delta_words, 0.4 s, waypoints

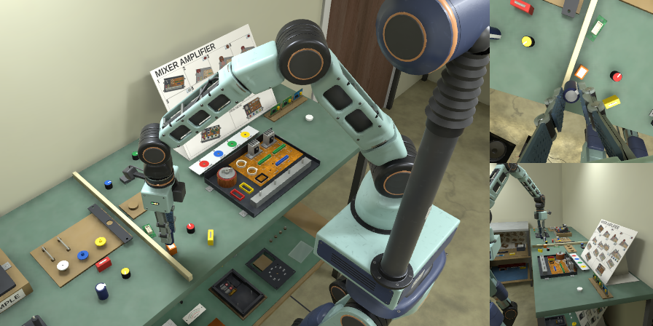R -181 936 760, -1 100 1, 17 -1 99, 23. Base. Camera 1904, 0 68 73, 100 -1 0

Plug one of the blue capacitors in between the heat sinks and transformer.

R right 67 away 133 cw 21 close 23 B500500500
